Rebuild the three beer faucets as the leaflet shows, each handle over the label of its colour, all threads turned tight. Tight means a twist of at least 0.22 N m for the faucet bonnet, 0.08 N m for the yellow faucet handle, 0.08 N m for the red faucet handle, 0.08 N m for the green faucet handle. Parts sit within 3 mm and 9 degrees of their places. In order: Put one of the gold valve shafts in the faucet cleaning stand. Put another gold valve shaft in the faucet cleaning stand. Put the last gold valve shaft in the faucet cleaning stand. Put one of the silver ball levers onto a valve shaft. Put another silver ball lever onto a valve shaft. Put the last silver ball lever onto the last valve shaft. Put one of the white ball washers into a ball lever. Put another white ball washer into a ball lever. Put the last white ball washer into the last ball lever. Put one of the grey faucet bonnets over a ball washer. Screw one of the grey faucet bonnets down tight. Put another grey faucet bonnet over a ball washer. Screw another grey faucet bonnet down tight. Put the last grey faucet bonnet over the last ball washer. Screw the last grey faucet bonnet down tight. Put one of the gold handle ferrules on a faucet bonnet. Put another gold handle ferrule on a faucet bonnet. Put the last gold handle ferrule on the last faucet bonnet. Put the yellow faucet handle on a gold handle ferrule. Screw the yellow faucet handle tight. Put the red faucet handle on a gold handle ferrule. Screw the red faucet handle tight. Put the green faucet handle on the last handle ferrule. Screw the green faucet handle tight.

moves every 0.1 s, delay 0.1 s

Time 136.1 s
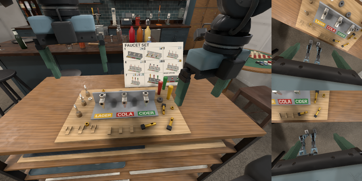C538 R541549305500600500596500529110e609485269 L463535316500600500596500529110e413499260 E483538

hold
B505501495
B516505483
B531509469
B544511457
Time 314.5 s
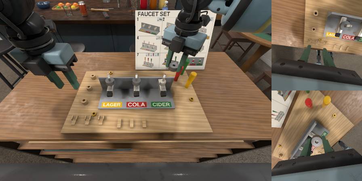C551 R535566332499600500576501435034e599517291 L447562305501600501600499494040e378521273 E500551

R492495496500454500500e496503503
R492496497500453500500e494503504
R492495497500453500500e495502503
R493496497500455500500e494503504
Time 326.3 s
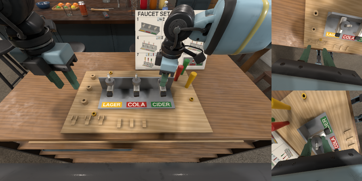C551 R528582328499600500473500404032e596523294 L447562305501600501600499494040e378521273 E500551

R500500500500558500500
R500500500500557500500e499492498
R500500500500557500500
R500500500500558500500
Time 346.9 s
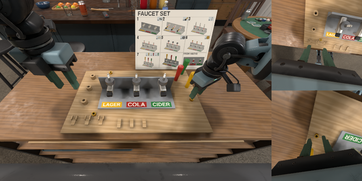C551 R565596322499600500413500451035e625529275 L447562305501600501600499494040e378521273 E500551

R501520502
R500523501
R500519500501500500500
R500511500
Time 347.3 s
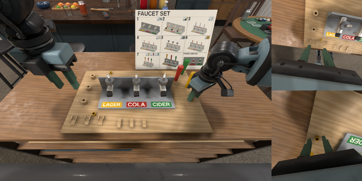C551 R565603322499600500413500451035e624532275 L447562305501600501600499494040e377521273 E500551

hold
hold
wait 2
R500500500500500500465
hold
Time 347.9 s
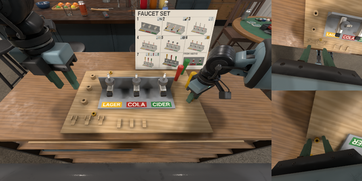C551 R565605322499600501413500451035e624533276 L447562305501600501600499494040e378521273 E500551

hold
hold
hold
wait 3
R499494500500499500500
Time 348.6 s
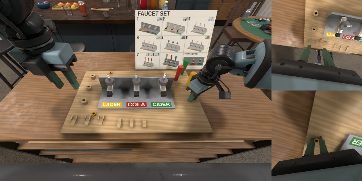C551 R565605322499600501413500451016e624533276 L447562305501600501600499494040e378521273 E500551

R497484500
R489471501499496499500e492485506
R476461504497492498500e481479516
R466456506497488498500e472477521
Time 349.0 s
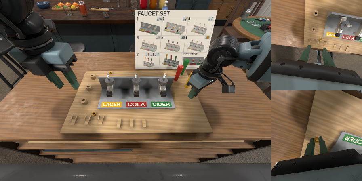C551 R563598322500600501414500448016e623530277 L447562305501600501600499494040e377521273 E500551

R462455506497487498500e468475521
R461456506496487497500
R461456506496486497500
R462458506497486497500
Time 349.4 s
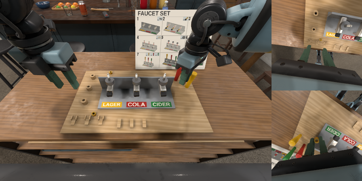C551 R544576325505600495427500431016e609519286 L447562305501600501600499494040e378520273 E500551

R464460506498487497500
R469471505498490498500
R478486504499493498500
R488501502499495499500
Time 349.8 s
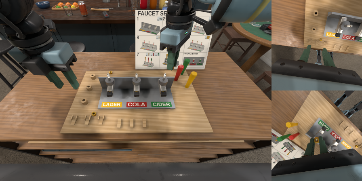C551 R530561327509599493441500419016e592511292 L447562305501600501600499494040e378520273 E500551

R495511501
R499513501
hold
hold
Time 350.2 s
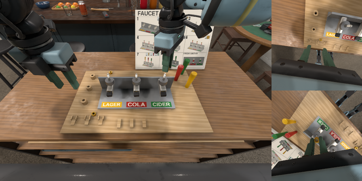C551 R528565328510599492443500418016e588513294 L447562305501600501600499494040e378520273 E500551

hold
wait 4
R500502500
R500504500
R499505501
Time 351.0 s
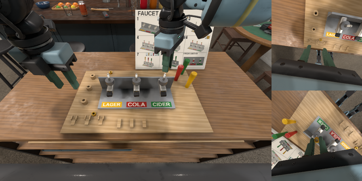C551 R528565328510599493443500418016e588513294 L447562305501600501600499494040e378520273 E500551

R499506501e499499500
R500506500
R500505500
R500506500
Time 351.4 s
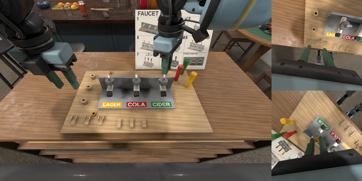C551 R527567328510599493443500418016e588513294 L447562305501600501600499494040e378520273 E500551

R500506500
R500506500
R500505500
R500505500
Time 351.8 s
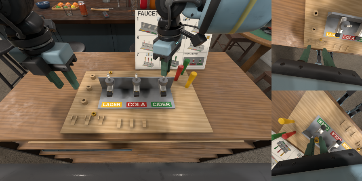C551 R527570328510599493443500418016e588514294 L447562305501600501600499494040e378521273 E500551

R500505500
R500506501
R499506501
R499506500
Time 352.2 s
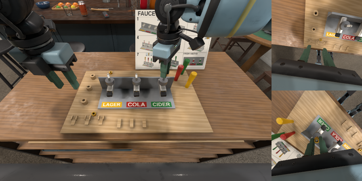C551 R527572328510599493443500418016e589516295 L447562305501600501600499494040e378521273 E500551

R500505500
R500505500
R500505500501500501500
R500504500503500503500
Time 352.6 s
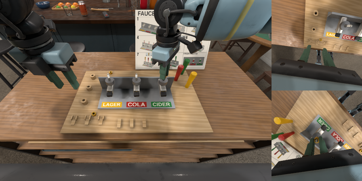C551 R527575328510599493443500418016e588517295 L447562305501600501600499494040e378521273 E500551

R501504500504500506500
R501504500504500507500
R501504500504500506500
R500504499503500504500
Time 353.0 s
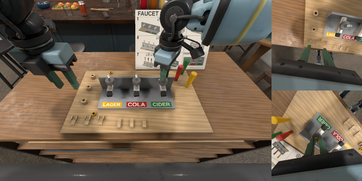C551 R528577328503600498443500418016e593518294 L447562305501600501600499494040e377521273 E500551

R500503499
hold
hold
R500500500500500500516 L500493502
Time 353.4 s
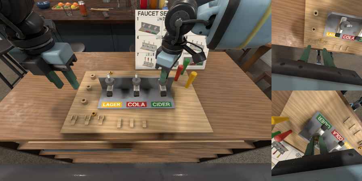C551 R528578328499600501443500418016e596519293 L447562305501600501600499494040e378521273 E500551

R500499500 L502487506500500500495
R500490500 L506495518
R501479500 L509509532500499500500
R503473502500496500500 L512520542
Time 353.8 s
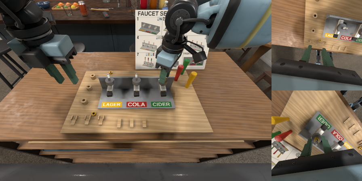C551 R528576328499600501443500418032e596519293 L449559309501600501600499494035e380519275 E500551

R506474503500490500512 L513526547500499500500e524507522
R514485505500479500500e507495495 L514528549500498500500
R523497508499467500500 L514528550
R528504510499461500500 L515528551501499500500
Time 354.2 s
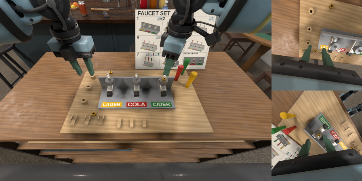C551 R531566329499600501458500409044e598515291 L454569328501600500600499496035e390523285 E500551

R529508511500459500500 L514530551501499500500
R528507511500458500500 L514528550501498500500
R528507510500458499500e514509494 L514528549
R528507510500458499500e515507492 L513527544501499500500
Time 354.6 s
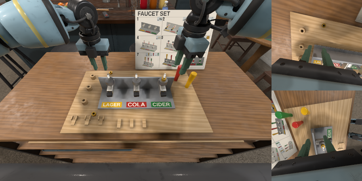C551 R542568333499600500510500401044e605521289 L459580348501600499600499498035e406530295 E500551

R529507511500458500500e513509494 L510525536
R528507511500458500500e513510494 L506519522
R528508510500459500500e512509494 L502516509
R525507509500463500500e509507493 L500508503
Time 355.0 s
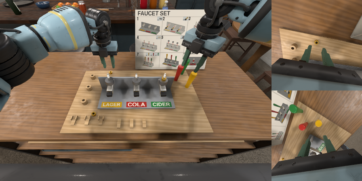C551 R556572339500600500573501432044e611525286 L464592365501600499600499499035e423536300 E500551

R521509507500468500500e508506495 L500503501501499500500
R514511505500479500500e505505497
R506513502500491500500e504507498
R501509501500497500500
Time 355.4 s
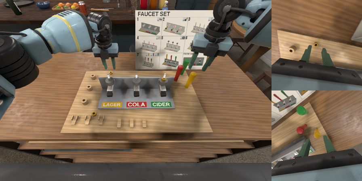C551 R565577342499600500596501472044e615528284 L464595367501600500600499500035e424538301 E500551

hold
L500498500
hold
L500502500
